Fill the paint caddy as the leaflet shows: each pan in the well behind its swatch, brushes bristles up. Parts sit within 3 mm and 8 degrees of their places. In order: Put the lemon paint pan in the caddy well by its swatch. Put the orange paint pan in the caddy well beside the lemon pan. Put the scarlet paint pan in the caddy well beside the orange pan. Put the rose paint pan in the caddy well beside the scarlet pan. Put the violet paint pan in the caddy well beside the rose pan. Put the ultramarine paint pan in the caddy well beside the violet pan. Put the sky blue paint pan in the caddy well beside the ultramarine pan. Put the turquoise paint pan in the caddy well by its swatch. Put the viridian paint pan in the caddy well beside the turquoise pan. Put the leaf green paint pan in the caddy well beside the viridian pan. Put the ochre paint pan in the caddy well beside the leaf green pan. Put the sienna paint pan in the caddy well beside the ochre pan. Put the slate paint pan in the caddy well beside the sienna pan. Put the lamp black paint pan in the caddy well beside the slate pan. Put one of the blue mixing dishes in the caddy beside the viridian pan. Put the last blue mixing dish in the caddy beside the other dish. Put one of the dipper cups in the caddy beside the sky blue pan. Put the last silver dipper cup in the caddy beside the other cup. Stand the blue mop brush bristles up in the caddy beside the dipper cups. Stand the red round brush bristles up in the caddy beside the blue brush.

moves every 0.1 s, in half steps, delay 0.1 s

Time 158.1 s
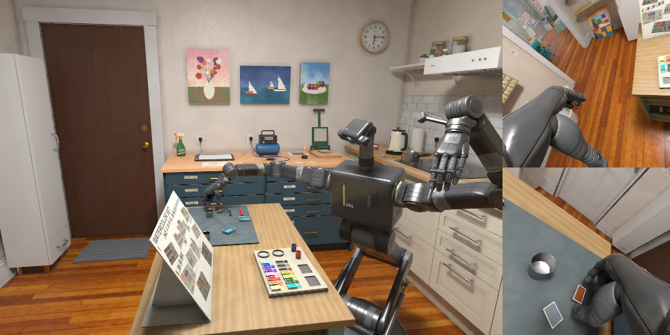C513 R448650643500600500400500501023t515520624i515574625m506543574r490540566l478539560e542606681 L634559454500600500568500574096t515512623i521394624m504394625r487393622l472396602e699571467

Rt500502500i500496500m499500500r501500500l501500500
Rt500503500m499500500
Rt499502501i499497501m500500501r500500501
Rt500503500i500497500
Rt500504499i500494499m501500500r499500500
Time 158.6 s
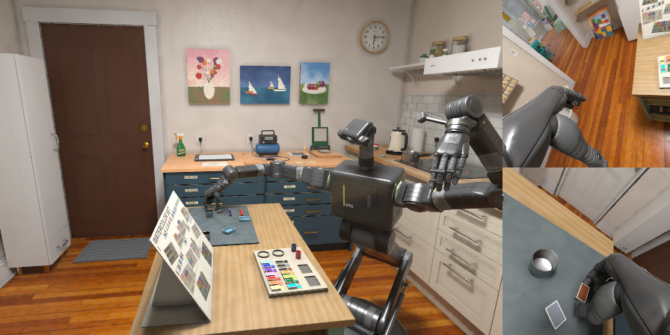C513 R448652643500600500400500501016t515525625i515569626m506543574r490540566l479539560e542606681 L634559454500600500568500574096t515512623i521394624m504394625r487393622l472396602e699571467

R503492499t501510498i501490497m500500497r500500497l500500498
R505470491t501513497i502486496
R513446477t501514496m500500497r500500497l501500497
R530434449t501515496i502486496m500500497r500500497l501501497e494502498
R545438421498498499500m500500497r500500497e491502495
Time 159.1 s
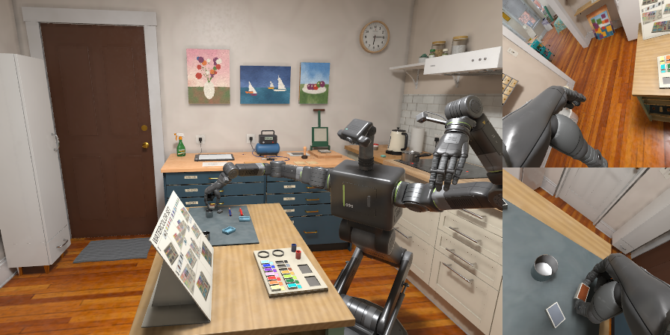C513 R449646640500600500400500501013t515527624i515566625m506543571r490540563l479539557e542606681 L634559455500600500568500574096t515512623i521394624m504394625r487393622l472396602e699571467

R557456400497496501500m500500497r500500497l500500498e488500491
R562476389497496501500m500500497r500500497l500500498e483496487
R564492388497496501500
R562496387496496500500m500500497r500501497l500501498
R564496389496494500500
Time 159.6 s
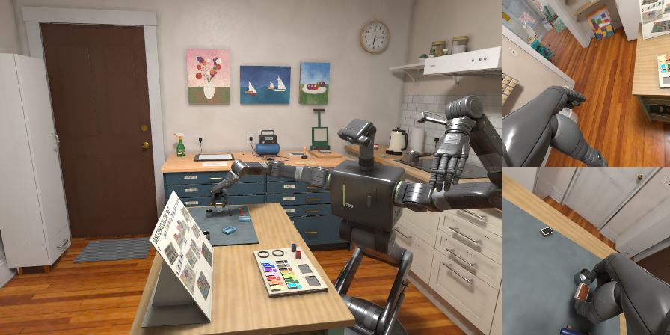C513 R463639617499600498400498498013t515527624i515566625m507543567r490540559l479540554e539605679 L634559454500600500568500574096t515512623i521394624m504394625r487393622l472396602e699571467

R564496389
R564498388497496501500m500501498r500501499l500501499
R564498388497496501500
R564498388496494500500
R564498388m500501499r499501499l500501499
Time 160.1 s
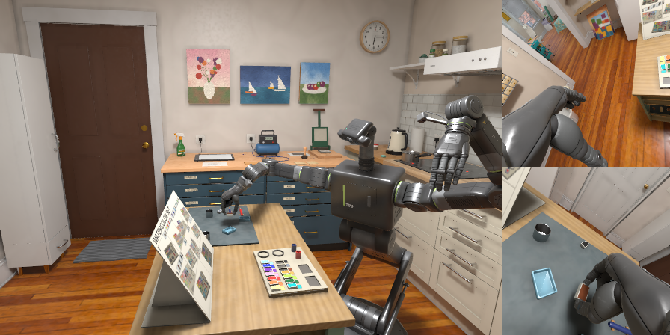C513 R477639590497600495400497495014t515527624i515566625m507544563r490541557l478541552e530601670 L634559454500600500568500574096t515512623i521394624m504394625r487393622l472396602e699571467

R564498389496496500500
R564498388497496501500e441470413
R564496389497496503500e446468405
R562496389497496503500e450468395
R564498389496496500500e457474389
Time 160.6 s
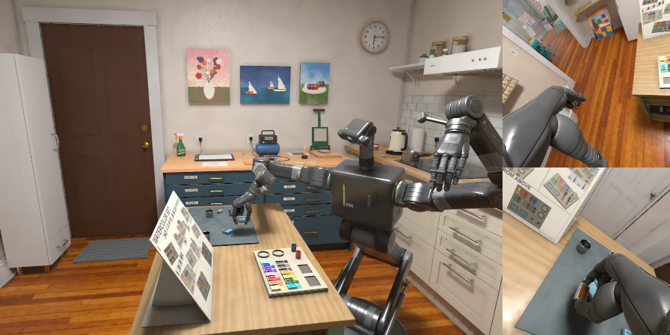C513 R492638563496600492400496492014t515527624i515566625m507545563r490542556l478542551e516595651 L634559454500600500568500574096t515512623i521394624m504394625r487393622l472396602e700571467

R564498388496494500500e464476381
R564498389e472476378
R563498391497496501500e481484371
R565498390496496500500e490486368
R565498390495494502500e500490371
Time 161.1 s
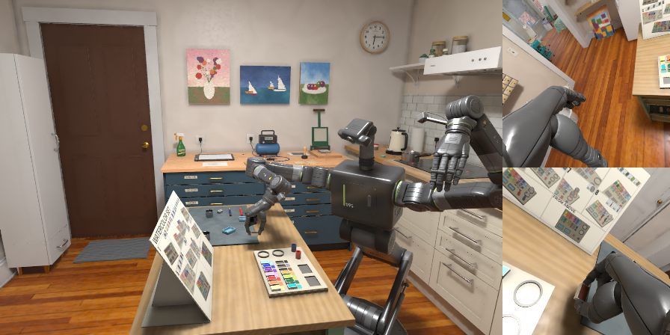C513 R507639537496599490401495488014t515527624i515566625m507545563r490542556l478542551e508589623 L634559454500600500568500574096t515512623i521394624m504394625r487393622l472396602e700571467

R564496389e510488373
R563496391495496502500e520490375
R563498391496496500500e527496378
R562500393495496502500e533500384
R558514398497496501500e537510392
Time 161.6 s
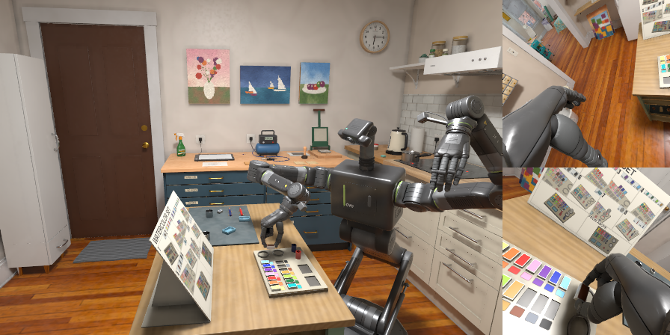C513 R522639510495599487401493485014t515527624i515566625m507545563r490542556l478542551e511587593 L635559454500600500568500574096t515512623i521394624m504394625r487393622l472396602e700571467

R552530409497496501500e539518404
R536540439497496501500e529522434
R521542467
R505528491
hold
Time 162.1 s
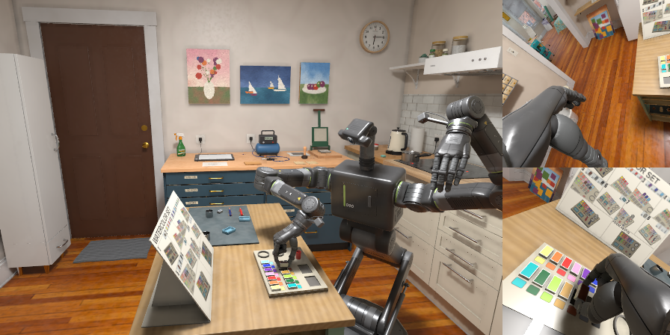C513 R531647494495599485402492483014t515527624i515566625m507545563r490542556l478542551e518591573 L635559454500600500568500574096t515512623i521394624m504394625r487393622l472396602e700571467

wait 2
R501498503
hold
R500498504
R498498506
R498498506
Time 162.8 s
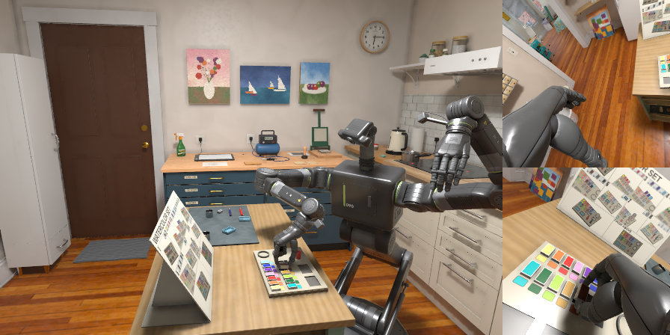C513 R531647494495599485402492483014t515527624i515566625m507545563r490542556l478542551e518592573 L635559454500600500568500574096t515512623i521394624m504394625r487393622l472396602e700571467

hold
hold
R502504505496502500500
R502510505492504499500
R502512505
R500506504
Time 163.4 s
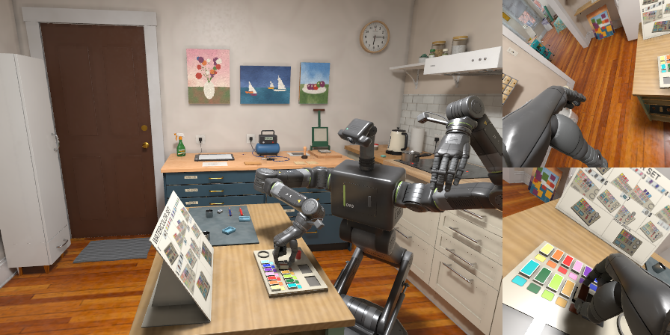C513 R531648494495598483402492484014t515527624i515566625m507545563r490542556l478542551e518593574 L635559454500600500568500574096t515512623i521394624m504394625r487393622l472396602e700571467

R502502505
R503502508
R500502506501502492500
R497502503504502484500
R497502497518502487500
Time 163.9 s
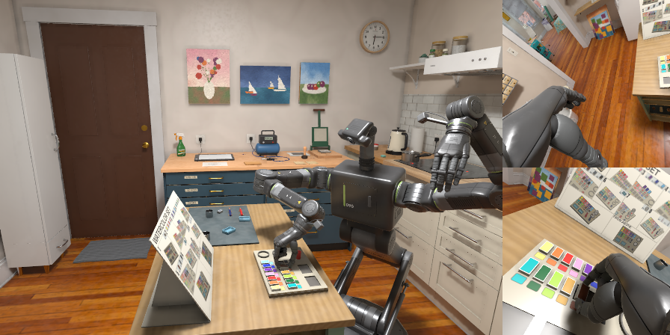C513 R532650495496598482401493485014t515527624i515567625m507545563r490542556l478542551e517594574 L635559454500600500568500574096t515512623i521394624m504394625r487393622l472396602e700571467

R500502494529500498500
R502502494525500503500
hold
hold
hold
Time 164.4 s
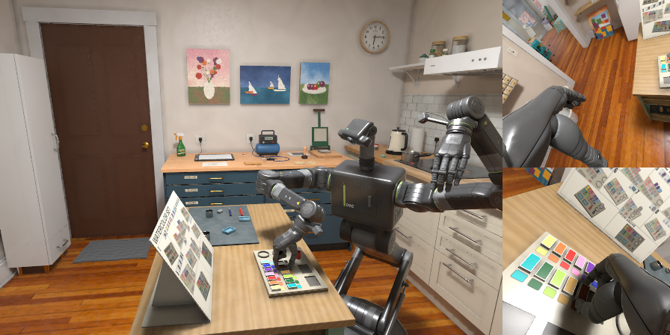C513 R532650494500600496401499485014t514527624i515567625m507545563r490542556l478542551e520593570 L635559454500600500568500574096t515512623i521394624m504394625r487393622l472396602e700571467

R499498504t501507499i501493499
Rt499500500i499500500
Rt500499500i500501500
R499498502500500500500t500499500i500502500
Rt500498500i500502500
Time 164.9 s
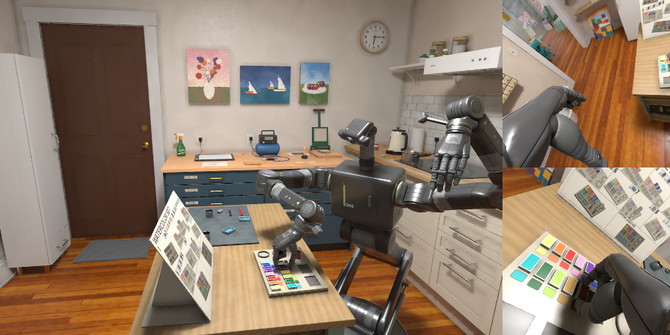C513 R532650494500600496401499485016t514526624i515568625m507545563r490542556l478542551e520593570 L635559454500600500568500574096t515512623i521394624m504394625r487393622l472396602e699571467

Rt500497500i500503500
R501494503t500492500i500508500m500499504r500500503l501498502
R500486504i500509500m500498507r500499504l500499502
R495466513500498500500i500505500m500499508r500498508l501498506
R487446527500496500500i500501500m500500507r500499506l500500504e487466529
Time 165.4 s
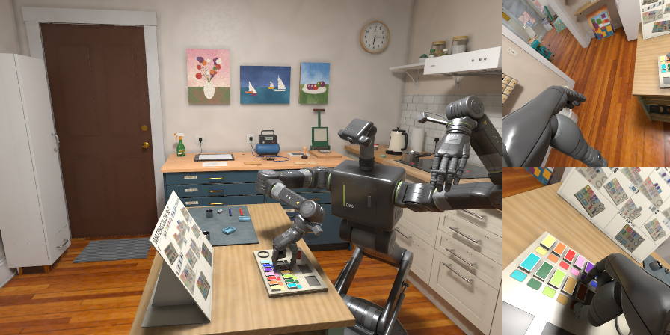C513 R532650494500600497401499485026t514519624i515576625m507544566r490542558l478541552e520593570 L635559454500600500568500574096t515512623i521394624m504394625r487393622l472396602e699571467

R472442558500490500500m500500505l500499502e469464565
R458452587500484500500r500500502l500500502e456472599
R445470610500482500500r500500502e450488626
R441484615500480500500e456498637
R441496616502480501500l500500502e467504644
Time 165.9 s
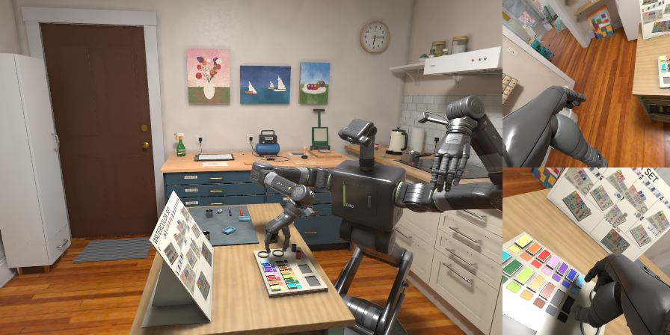C513 R524639508500600496403499476028t514517624i515577625m507543574r490540565l478540557e513587587 L635559454500600500568500574096t515512623i521394624m504394625r487393622l472396602e699571467

R443498615502480501500
R443498615503480499500l501500501
R443500615503480499500l501499501
R441500616500480500500
R443498615500480500500
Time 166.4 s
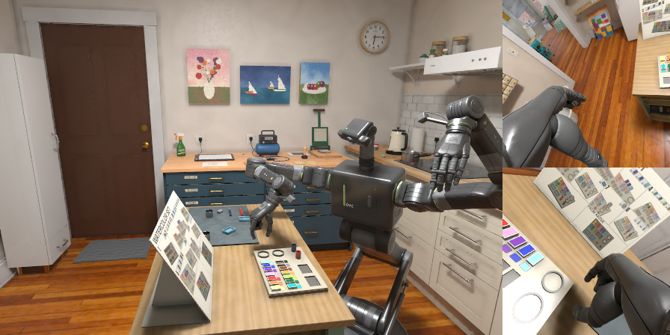C513 R511639535500600498408499461028t514517624i515577625m507543574r490540566l479539559e508590622 L635559454500600500568500574096t515512623i521394624m504394625r487393622l472396602e700571467

R443498615500480500500
R443498615502480501500
R443500615502480501500
R443498615502480501500
R443498615500480500500
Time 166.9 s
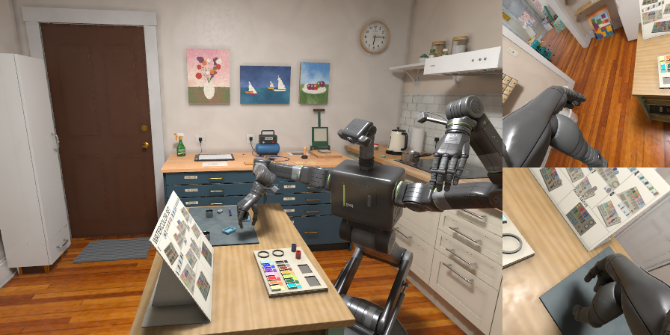C513 R497639562500600498416499446028t514517624i515577625m507543574r490540566l479539560e519597656 L634559454500600500568500574096t515512623i521394624m504394625r487393622l472396602e700571467

R444498613500480500500e574528588
R444498613500480500500e568528573
R444498613502480501500e561528558
R442496613502480501500e553524546
R443500615502478501500e545520534
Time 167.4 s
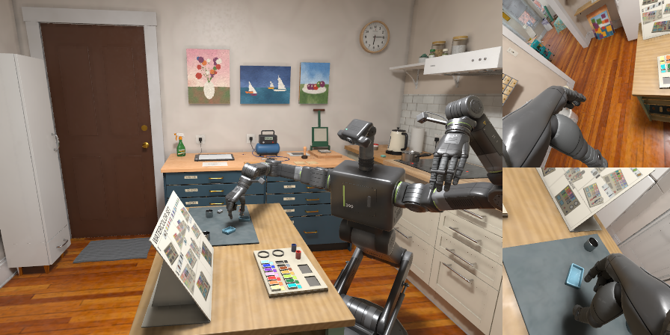C513 R483639589500600498425499433028t514517624i515577625m507543574r490540566l479539560e536603676 L634559454500600500568500574096t515512623i521394624m504394625r487393622l472396602e699571467

R444498613502478501500e536516522
R443500615502478501500e526512516
R442498613502480501500e514510508
R443500611502480501500e504506501
R447512604502480501500e497504497
